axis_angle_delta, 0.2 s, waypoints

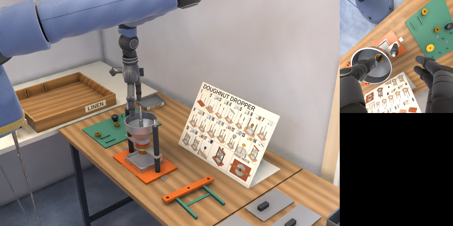R 637 -107 247, -1 -1 -100, 69 73 -1, 104, tips 0 -67 176, 15 59 178, -15 59 178. Base. Camera -269 -1366 1036, 58 66 -48, 74 -67 -3

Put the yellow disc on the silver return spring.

position: 3.7 3.6 -0.3; rotation: 0.06 -0.04 1.00 3.9; gripper: 8.6; thumb: 0.0 0.9 0.0; index: 0.0 -1.2 -0.1; middle: 0.0 -1.2 0.0
base: 0.0 0.0 0.0
